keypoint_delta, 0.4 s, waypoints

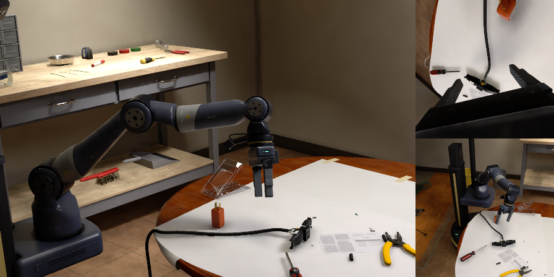R 121 642 1641, 1 94 -35, -16 35 92, 110. Camera 1503, -1 28 96, 100 4 0

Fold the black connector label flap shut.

R521524453535501508640468514
